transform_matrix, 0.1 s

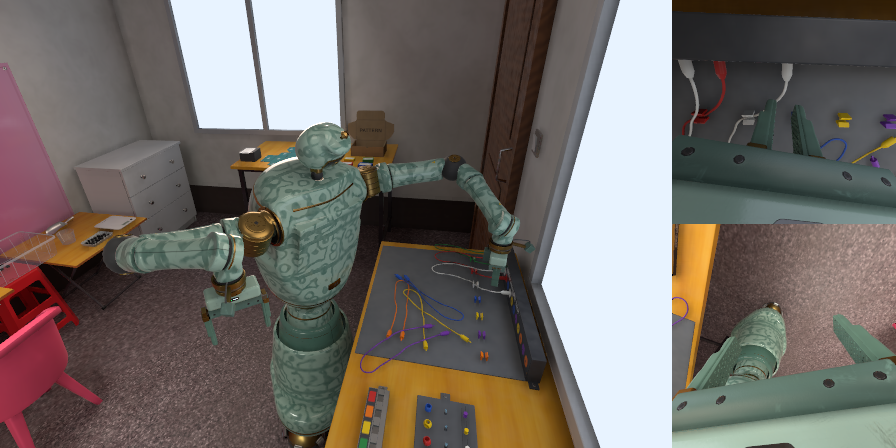R 297 -427 259, 0 1 -100, -36 -93 -1, 110. L 565 349 81, 3 1 -100, 33 -95 0, 20. Base. Camera 903 -694 860, -63 61 -48, 71 70 -5
right matrix: 0.933 -0.359 -0.004 0.297 -0.359 -0.933 0.008 -0.427 -0.007 -0.006 -1.000 0.259; gripper: 0.110
left matrix: 0.945 0.326 0.027 0.565 0.326 -0.945 0.014 0.349 0.030 -0.004 -1.000 0.081; gripper: 0.020
base: 0.000 0.000 0.000

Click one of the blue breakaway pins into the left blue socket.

right matrix: 0.933 -0.359 -0.004 0.298 -0.359 -0.933 0.008 -0.427 -0.007 -0.006 -1.000 0.259
left matrix: 0.999 0.044 0.024 0.544 0.044 -0.999 0.012 0.339 0.024 -0.011 -1.000 0.082
